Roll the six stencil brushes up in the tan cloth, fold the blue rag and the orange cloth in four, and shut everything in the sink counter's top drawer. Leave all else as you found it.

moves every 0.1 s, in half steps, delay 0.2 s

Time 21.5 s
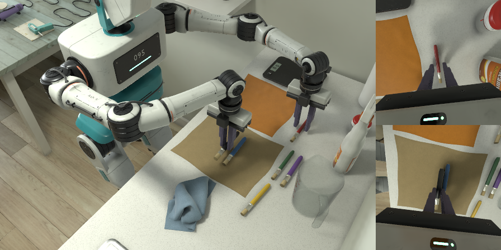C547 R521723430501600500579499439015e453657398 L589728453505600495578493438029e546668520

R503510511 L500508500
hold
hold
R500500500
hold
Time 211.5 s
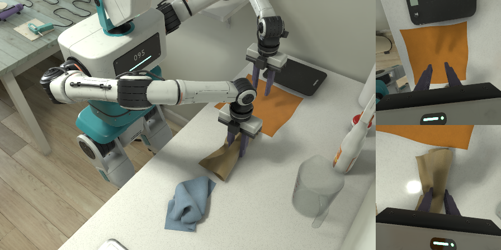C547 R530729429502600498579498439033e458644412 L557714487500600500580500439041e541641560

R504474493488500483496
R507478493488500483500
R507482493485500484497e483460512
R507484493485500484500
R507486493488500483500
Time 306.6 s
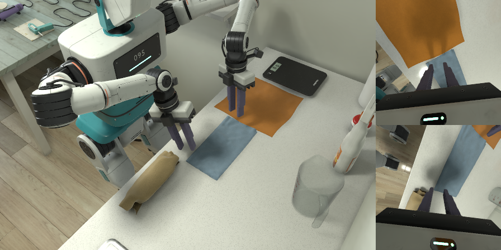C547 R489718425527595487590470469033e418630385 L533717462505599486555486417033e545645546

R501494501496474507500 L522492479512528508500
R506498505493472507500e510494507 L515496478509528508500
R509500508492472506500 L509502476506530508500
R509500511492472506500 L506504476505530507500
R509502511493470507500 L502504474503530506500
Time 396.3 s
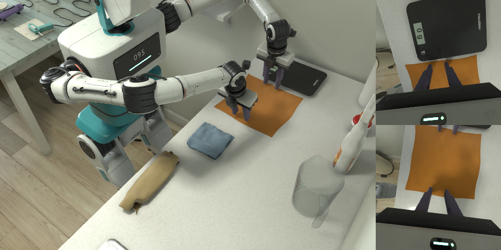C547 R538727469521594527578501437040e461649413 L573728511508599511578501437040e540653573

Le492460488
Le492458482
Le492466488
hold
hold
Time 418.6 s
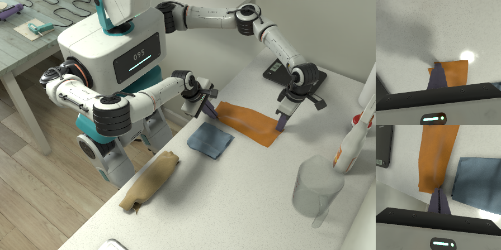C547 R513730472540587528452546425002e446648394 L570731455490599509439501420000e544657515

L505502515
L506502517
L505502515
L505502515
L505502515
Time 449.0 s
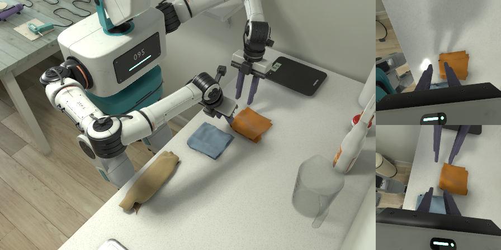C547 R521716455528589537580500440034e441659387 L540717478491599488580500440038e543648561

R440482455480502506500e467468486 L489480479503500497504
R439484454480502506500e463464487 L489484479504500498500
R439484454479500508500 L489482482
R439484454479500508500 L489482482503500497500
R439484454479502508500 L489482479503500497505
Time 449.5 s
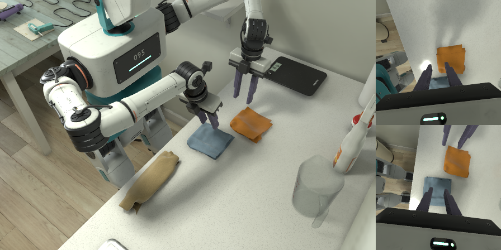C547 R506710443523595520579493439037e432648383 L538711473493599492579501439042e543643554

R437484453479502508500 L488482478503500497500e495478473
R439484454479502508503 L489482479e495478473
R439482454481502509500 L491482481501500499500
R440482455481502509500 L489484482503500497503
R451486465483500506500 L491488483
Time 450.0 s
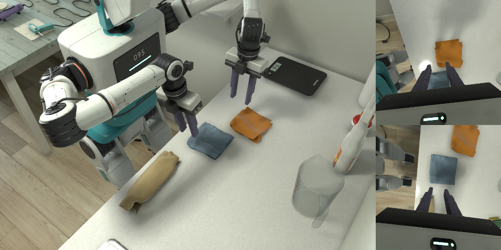C547 R489706430518598500578486439037e421640381 L535705467495600494579500439047e542638547

R465490476487500505500 L494490489501500499500
R483496486 L498494496
hold
hold
hold
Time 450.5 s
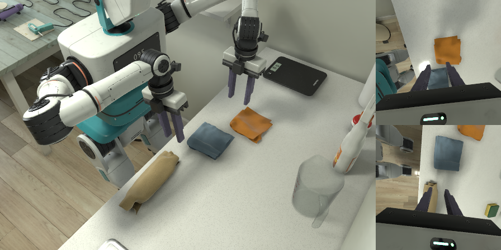C547 R479703423514598489579483441040e414637380 L533703464497600496579500439050e541636542

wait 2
E506498
E525491
E552480
E584467
E612456
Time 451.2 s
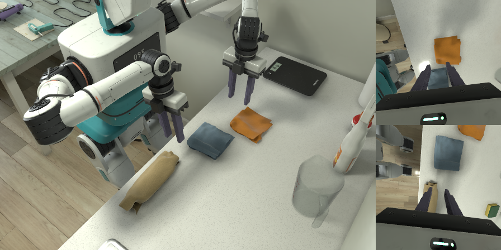C547 R479703423513599489579483441040e414637380 L533703464497600496579500439050e541636542

E635448
E650442
E657440
E655440
E643445
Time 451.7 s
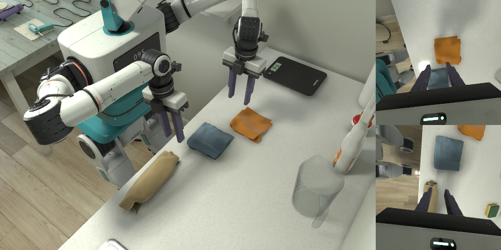C547 R479703423513599489579483441040e414637380 L533703464497600496579500439050e541636542

E624452
E598462
E566475
hold
hold
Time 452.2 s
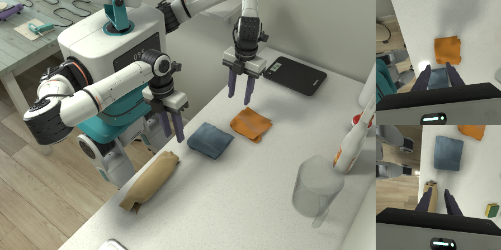C547 R479703423513599489579483441040e414637380 L533703464497600496579500439050e541636542

hold
hold
hold
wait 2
L499500486
L498498472
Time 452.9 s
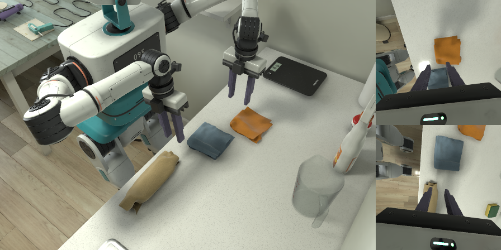C547 R479703423513599489579483441040e414637380 L533703464497600496579500439050e541636542

L498496456503500500500
L498494446504500498500
L498494443503500497500
L496494442
L498494441501500498500
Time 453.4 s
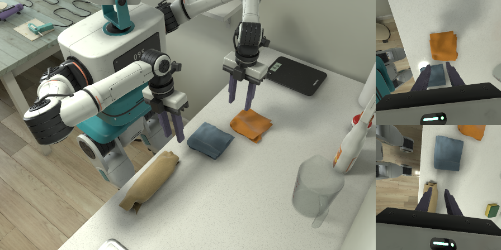C547 R479703423513599489579483441040e415637380 L533702455497600498579501439050e540635532

L499496445503500497500
L499496455
L499496467500500497500
L500498484
hold
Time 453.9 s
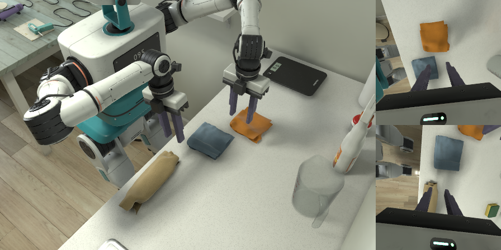C547 R479703423513599489579483441040e415637380 L532700440499600500579501439050e536634515

L500500500
hold
hold
B494500500
B484500500
B473500500
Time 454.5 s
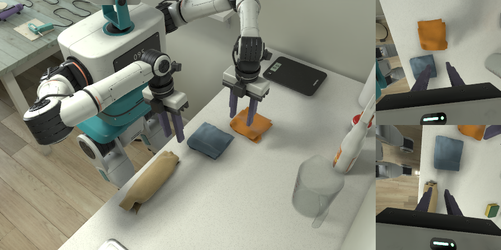C547 R479703423513599489579483441040e414637380 L532700438500600500579500439050e535634513

B463500500
B455500499
B448500499
B442500500
B437500500
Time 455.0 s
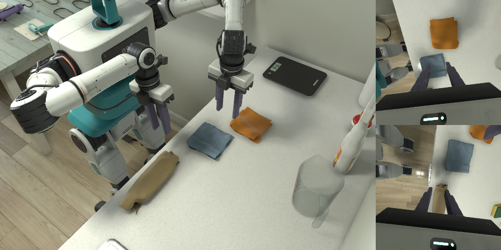C547 R467703433513599489579483441040e402637390 L520700448500600500579500439050e523634523

B435500499
B436500499
B438500499
B441500500
B446500500
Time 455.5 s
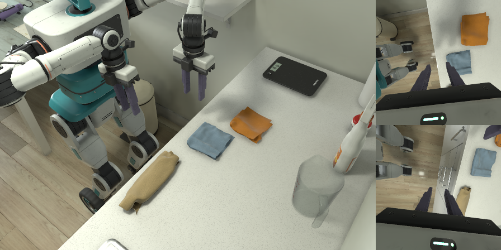C547 R440703455513599489578483440040e375637412 L492700470500600500579500439050e496634545

B453500500
B462500499
B472500499
B482500500
hold
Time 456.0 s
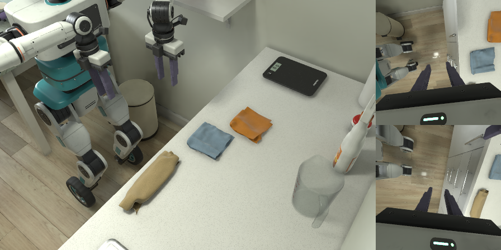C547 R418703473513598489578483440040e353637431 L470700488500600500579500439050e474634563

hold
hold
hold
hold
hold
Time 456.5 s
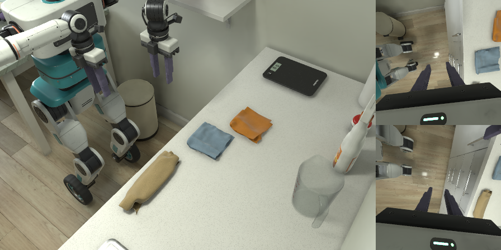C547 R415703476513599489578483440040e350637433 L468700491500600500579500439050e471634566

hold
E499500
E488504
E465513
E435525
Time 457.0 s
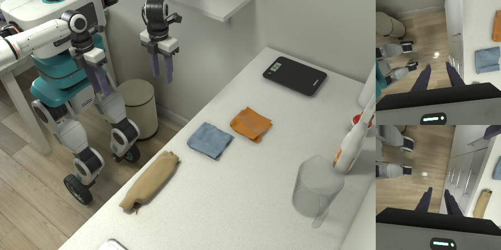C547 R415703476513599489578483440040e349637433 L467700491500600500579500439050e471634566

E404537
E378547
E358555
E346560
E343561
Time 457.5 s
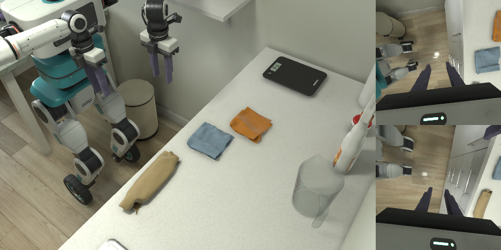C547 R415703476513599489578483440040e349637433 L467700491500600500579500439050e471634566

E349558
E363552
E386544
E415533
E448520
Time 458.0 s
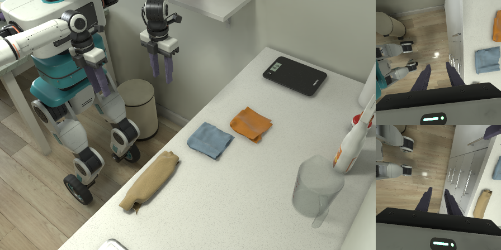C547 R415703476513599489578483440040e349637433 L467700491500600500579500439050e471634566

hold
hold
hold
hold
hold
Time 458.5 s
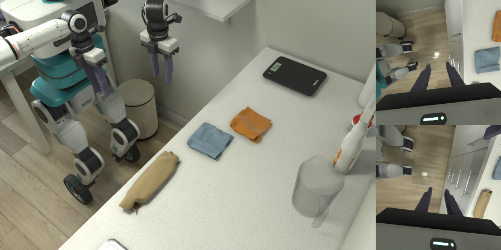C547 R415703476513599489578483440040e349637433 L467700491500600500579500439050e471634566

hold
R512512490497500494500
R526528478491500489496
R540544469487500482500
R548552463485500478494
R552554458483500477500
R553556457482500475500
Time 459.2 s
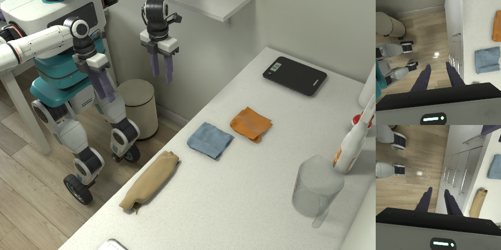C547 R420709472521596483577473442040e350639433 L467700491500600500579500439050e471634566

R552558458482500475500
R552556458482500475500
R551556460483500477500e515534495
R549558461483500477497
R549558461482500475500
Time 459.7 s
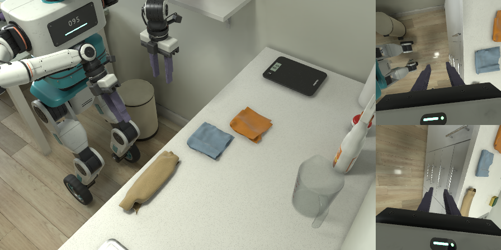C547 R434724460541586468568448448034e354649431 L467700491500600500579500439050e471634566

R548558460483500477500
R547558461483500477500
R545558463483500477500
R542554466485498481500
R540548469488498484500e527534514
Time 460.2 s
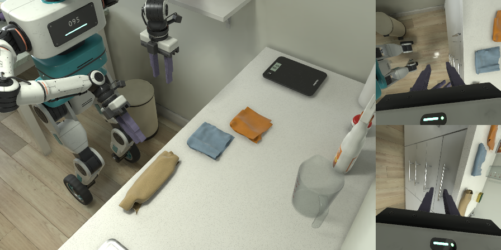C547 R448741449557569456555428458031e361663431 L467700491500600500579500439050e471634566

R536542473491500486500e553490528
R533534476494500492500e570454542
R532526475497500494500e565454544
R527522476498500496500e551472539 Le500496500
R519518482499500499500e537488531
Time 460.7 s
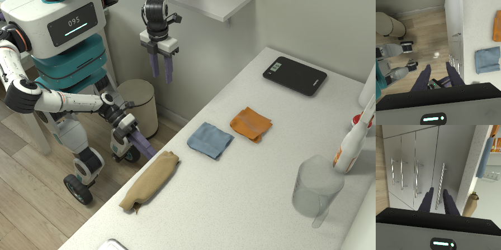C547 R458754441566555449544417466031e372666437 L467700491500600500579500439050e471635566

R514514488e522494520
R510502493499500499500e512494511
R501502499e506500505
Re500500500
hold
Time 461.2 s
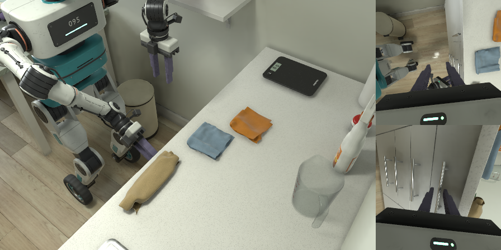C547 R464758437568553449542415468031e381662444 L467700491500600500579500439050e471634566

R500500500500502500497
R503500497
R508502494
R514504491501498501496
R516506488e494512495
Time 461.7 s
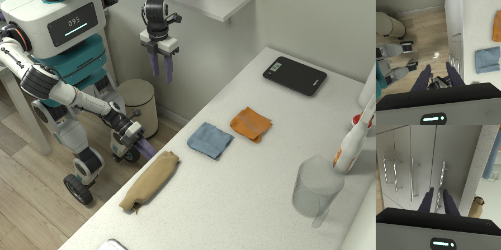C547 R464758436567553448542415468031e382662445 L467700491500600500579500439050e471634566

R516510488500500500500e500518497
R514512488
R514508491
R508510494
hold
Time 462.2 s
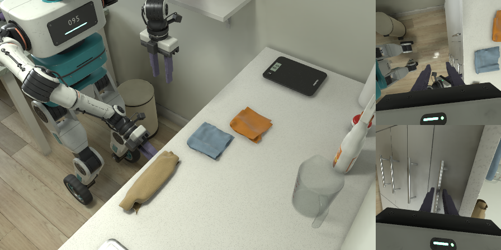C547 R468760433567553448542415468027e382665444 L467700491500600500579500439050e471633566

hold
R500500500
hold
hold
hold
R500500500500500500473
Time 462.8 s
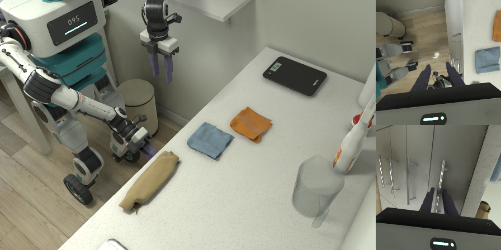C547 R469761432567553448542415468027e382667445 L467700491500600500579500439050e471634566

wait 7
R499500501
R494500503
R492500506e506494505
R489500509e509492508
R485500511e507492507
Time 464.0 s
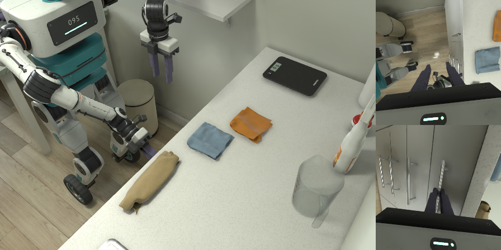C547 R469761432567553448542415468011e382666445 L467700491500600500579500439050e471634566

R482500513e503490506
R478500518e504490504
R473500521e502488504
R468500525
R467500527500500503500
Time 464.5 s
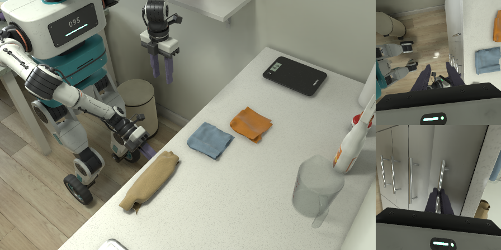C547 R466761434567553448542415468011e383664446 L467700491500600500579500439050e471634566

R467500527
R467500527502502504500
R467500527
R467500527503500503500e500490500
R464500527504498504500e496490496
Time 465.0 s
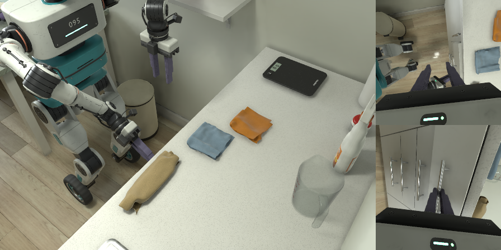C547 R458761441566554448543416467011e383662446 L467700491500600500579500439050e471635566

R462502530506498505500e485498486
R462502530506500508500e478506480
R462502530507500510500e472506474
R462502530507500510500e472512477
R460502531507500510500e471514476
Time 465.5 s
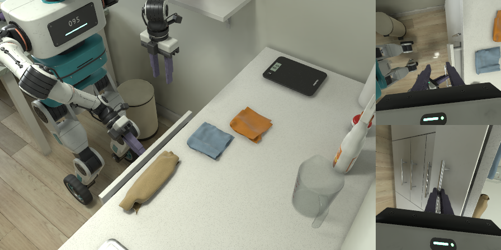C547 R448761448564559451546419464012e380662443 L467700491500600500579500439050e471634566

R460502531509500511500e472510477
R463502528509500511500e481500485
R468502523506500508500
R477500517
R488500508503500503500
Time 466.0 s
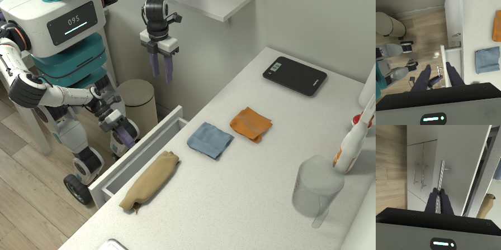C547 R438761456559567455553426459012e373665438 L467700491500600500579500439050e471634566

R494500503
hold
hold
R496500502501500501500
R493500505
R489500509502500504500
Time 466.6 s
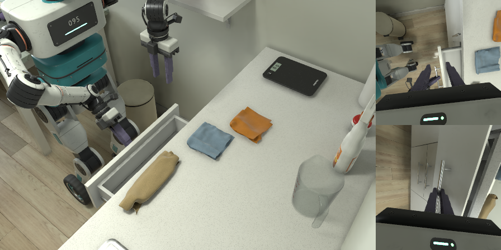C547 R435761458557569456555428458012e373664437 L467700491500600500579500439050e471634566

R486500509503500506500
R486502509503500506500
R488502508
R488502508502500504500
R486502509503500506500e491504495
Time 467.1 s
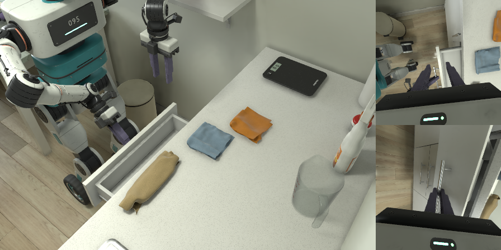C547 R433762460555572457557430456012e372664437 L467700491500600500579500439050e471634566

R486502509503500506500e488508492
R488502508503500506500e493506496
R489502509503500506500e494500495
R488502508e494500495
R486502509503500503500e496504499
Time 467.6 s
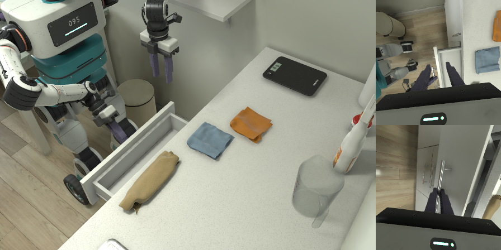C547 R430762462553574459559433455011e371665436 L467700491500600500579500439050e471634566

R486502509503500506500e496502499
R486502509e497498497
R488502508504500504500
R488502508504500504500
R486502509503500506500
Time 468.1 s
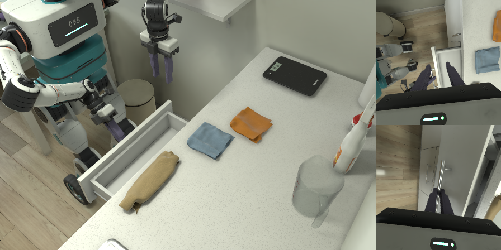C547 R427762464551577461561436453011e369665435 L467700491500600500579500439050e471635566

R486502509
R488502508502500504500
R488502508503500506500
R486502509503500506500
R486502509504500504500
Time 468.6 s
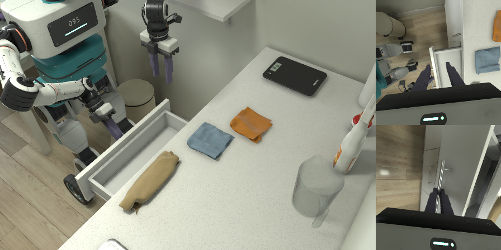C547 R425762466549579463563439452011e369665435 L467700491500600500579500439050e471634566

R486502509
R488502508502500504500
R486502509503500506500
R486502509503500506500
R486502509503500506500
